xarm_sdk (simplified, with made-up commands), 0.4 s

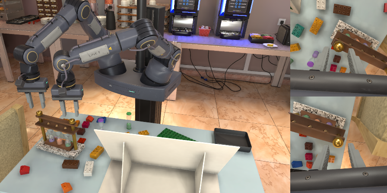R 595 -162 212, 0 0 -100, 51 -86 0, 38. L 572 3 211, 0 0 -100, 51 -86 0, 38. Base. Camera 1158 632 742, -78 -39 -48, -46 89 3
right.set_servo_cartesian([594.7, -161.6, 211.5, -179.9, 0.1, 30.8])
right.set_gripper_position(293)
left.set_servo_cartesian([572.1, 3.5, 211.3, -180.0, -0.1, 30.8])
left.set_gripper_position(293)
base.move(0.0, 0.0, 0.0)

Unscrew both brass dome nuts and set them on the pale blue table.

right.set_servo_cartesian([594.7, -159.9, 181.2, -179.9, 0.1, 30.8])
left.set_servo_cartesian([571.6, 3.0, 180.7, -180.0, 0.0, 30.8])
base.move(0.0, -0.1, 0.0)
